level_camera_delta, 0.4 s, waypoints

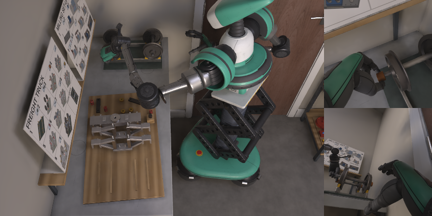R 151 1252 1426, -98 15 -14, -18 -95 24, 96, tips 15 -12 123, 21 106 124, 4 106 125, -13 107 122, -28 104 102. L -283 1214 1271, 10 93 36, 99 -11 2, 11, tips 15 -30 124, 16 -66 125, 6 -45 63, -10 -42 56, -22 -42 51. Base. Camera 1299, -1 79 61, 100 1 0

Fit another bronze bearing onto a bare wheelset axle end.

R500500500500500500500t500500500i500500500m500500500r500500500 L500500510498500500489t501492498i501507498m500500500r500501501l500500500 B500500500
